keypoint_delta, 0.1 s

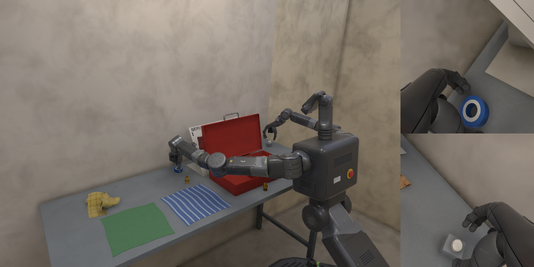R 506 712 1874, 0 100 0, -74 0 67, 54, tips 15 12 125, 24 81 126, 6 82 126, -10 41 66, -21 39 59. L -141 752 1498, 0 100 0, 17 0 -98, 72, tips 15 -3 125, 24 -90 125, 7 -90 125, -10 -40 66, -22 -39 59. Base. Camera 782, 0 34 94, 100 1 0

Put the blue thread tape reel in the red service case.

R500500500503500497497500503t500500500i500500500m500500500r500500500l500500500 L499511499500500505501500496t500499500i500500501m500500500r500500500l500500500 B500500500
